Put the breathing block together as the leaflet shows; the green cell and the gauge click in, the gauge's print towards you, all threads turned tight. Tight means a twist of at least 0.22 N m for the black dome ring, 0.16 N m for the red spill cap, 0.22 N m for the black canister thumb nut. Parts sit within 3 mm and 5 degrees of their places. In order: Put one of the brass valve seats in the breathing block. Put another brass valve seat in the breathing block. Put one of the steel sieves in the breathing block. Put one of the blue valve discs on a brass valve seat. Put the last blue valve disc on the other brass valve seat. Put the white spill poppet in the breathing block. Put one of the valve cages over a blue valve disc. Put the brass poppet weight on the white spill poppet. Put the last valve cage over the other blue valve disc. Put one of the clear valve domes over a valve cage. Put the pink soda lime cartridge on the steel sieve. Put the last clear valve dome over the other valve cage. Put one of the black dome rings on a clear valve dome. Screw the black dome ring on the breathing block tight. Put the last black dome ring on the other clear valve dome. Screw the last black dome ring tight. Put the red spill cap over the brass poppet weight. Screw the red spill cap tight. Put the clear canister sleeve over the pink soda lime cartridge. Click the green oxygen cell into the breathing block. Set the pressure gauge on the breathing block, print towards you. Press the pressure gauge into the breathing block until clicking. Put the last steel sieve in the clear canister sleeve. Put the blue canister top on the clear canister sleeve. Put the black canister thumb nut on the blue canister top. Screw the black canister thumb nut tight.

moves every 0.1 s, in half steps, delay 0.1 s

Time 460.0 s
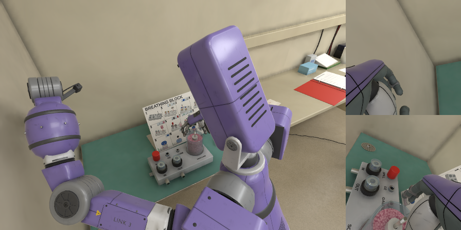C537 R518680445499600497400499499096t515486622i524602626m506604626r490542558e600668421 L393606379500600501582500443012t517472606i517434608m506457574r490459566e437605311

R500464500i500492499m500489499
R500482500t500512500i500495498m500489500
R500496500i500494499m500488500
Ri500488500m500488500
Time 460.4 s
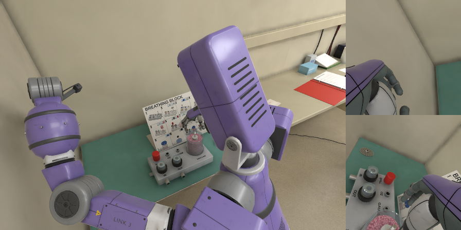C537 R518672445499600497400499499077t515499626i523591625m506591625r490540566e599664425 L393606379500600500582500443012t517472606i517434608m506457574r490459566e437605311

Rt500503498i500487500m500489500
Rt500509500i500495500m500495500
Rt500513500i500496500m500497500
Rt500504500m500498500r500500499
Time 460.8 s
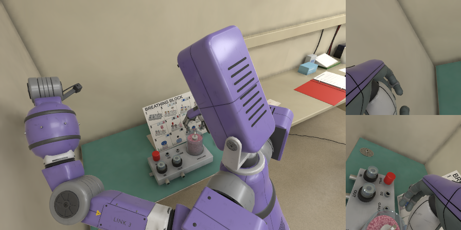C537 R518672445499600497400499499056t515507624i523579625m506578625r490540566e598664425 L393606379500600501582500443012t517472606i517434608m506457574r490459566e437605311

Ri500499500m500499500r500501500
Rt500503500i500499500r500501500 B501499493
Rt500506500i500498500m500498500r501500500 B502496481
Rt500502500i500499500m501500500r500499500 B503492465
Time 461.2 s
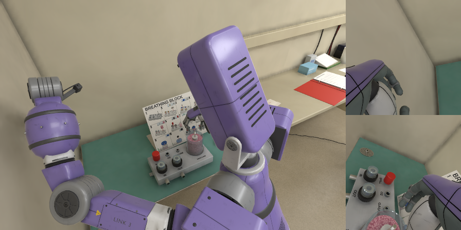C537 R518672445499600497400499500049t515513624i523577625m506576625r490541566e599664425 L394606379500600501582500443012t517472606i517434608m506457574r490459566e437605312

Rt500502500i500499500m500499500 B503488450
Rm500501500 B504485438
B505484431
B506483424
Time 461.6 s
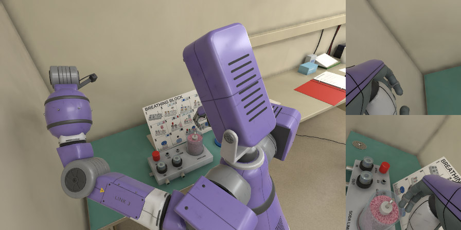C537 R534672451499600497401499512044t515517624i523576625m506575625r490540566e612664421 L402606402500600500574500433012t517472606i517434608m506457574r490459566e436605330

B506482422
B505483425
B505484430
B504485435
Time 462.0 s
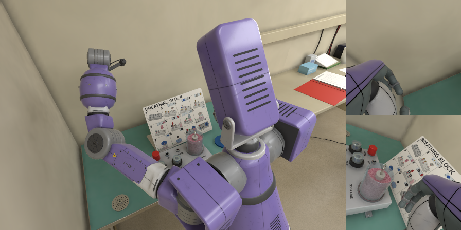C537 R562672457498600497406499533043t515517624i523576625m506576625r490540566e632664411 L423606438500600500558500418012t517472606i517434608m506457574r490459566e441605359

R500500498500500500500 B504488447
B503491461
B502495477
R496498498
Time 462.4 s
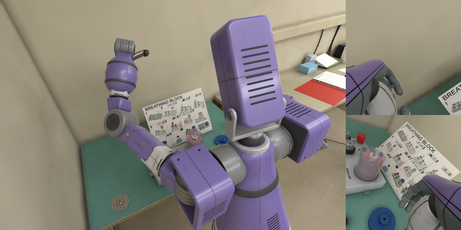C537 R584672457497600498412499548043t515517624i523576625m506576625r490540566e645664401 L444606460500600500544500410012t517472606i517434608m506457574r490459566e449605380

hold
hold
hold
hold
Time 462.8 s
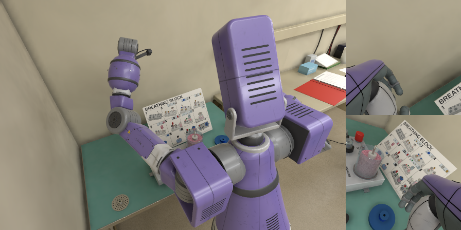C537 R586672457498600498413499549043t515517624i523576625m506576625r490540566e646664400 L445606461500600500543500410012t517472606i517434608m506457574r490459566e450605382

R500512516500504500500
R501522534500510500500
R499536556500518500500
R499546572502522498500
